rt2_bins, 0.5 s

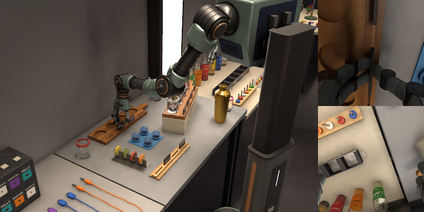R 517 -328 244, 0 0 -100, 0 100 0, 126, tips 0 -75 146, 12 74 147, -12 74 147. L 521 369 49, 0 13 -99, -94 -35 -5, 0, tips 0 9 145, 12 -8 146, -12 -8 146. Base. Camera -772 1127 970, 69 -54 -48, -61 -79 0

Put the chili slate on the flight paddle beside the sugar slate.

0 128 128 128 128 128 128 0 128 128 128 128 128 128 128 128 128 128 128 124 109 121 128 255 128 128 128 128 128 128 128 128 128 128 128 128
